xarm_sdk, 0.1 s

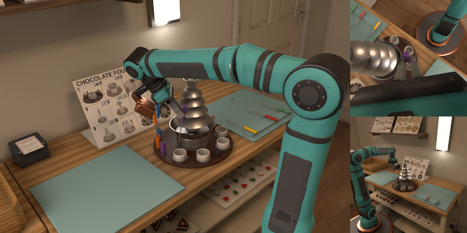R 462 -95 220, -43 -34 -84, -61 79 0, 12. Camera -136 676 729, 56 -69 -47, -79 -61 -5
arm.set_servo_cartesian([461.6, -95.4, 220.5, -179.8, -33.4, -142.6])
arm.set_gripper_position(96)

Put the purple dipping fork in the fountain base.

arm.set_servo_cartesian([525.3, -84.7, 223.8, -180.1, -40.9, -137.7])
arm.set_gripper_position(48)
